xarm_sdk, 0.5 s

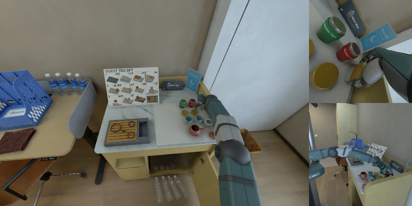R 620 620 46, 33 3 -95, 42 89 17, 43, tips 15 7 124, 16 84 126, 6 44 70. Base. Head 60 45. Camera -19 244 695, 35 62 -70, 87 -50 0
arm.set_servo_cartesian([620.1, 619.6, 46.0, 169.6, 16.1, 152.0])
arm.set_gripper_position(377)
arm.move_thumb(15.0, 6.7, 124.4)
arm.move_index(15.6, 84.5, 125.5)
arm.move_middle(6.3, 43.9, 69.5)
base.move(0.0, 0.0, 0.0)
head.move(60.1, 44.6)

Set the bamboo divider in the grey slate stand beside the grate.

arm.set_servo_cartesian([619.5, 619.7, 63.8, 169.5, 16.0, 152.0])
arm.set_gripper_position(244)
arm.move_thumb(15.7, 13.2, 124.4)
arm.move_index(15.9, 77.9, 125.5)
arm.move_middle(6.6, 45.0, 64.5)
base.move(-0.1, 0.0, 0.0)
head.move(60.0, 44.6)
